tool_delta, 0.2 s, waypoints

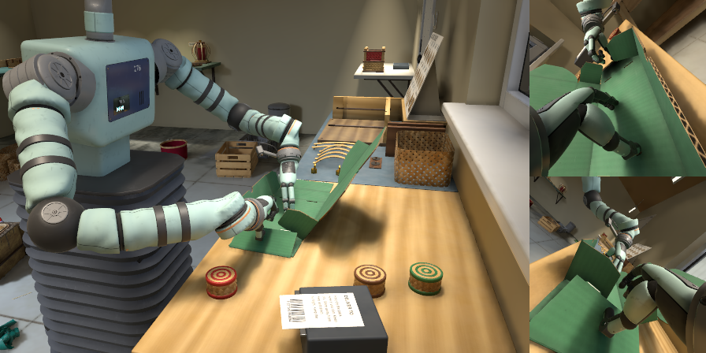R 1 443 867, 25 86 45, 41 -51 75, 27, tips 14 11 91, 14 64 92, 5 36 62. L 47 465 1021, 1 100 -2, -5 2 100, 75, tips 13 2 103, 18 -85 105, 4 -85 105. Base. Camera 1279, -1 35 94, 100 2 0

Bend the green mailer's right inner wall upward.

R495487477514500500499t501502499i500500500m500500500 L499501512499500501499t499500500i500500500m500500501 B500500500
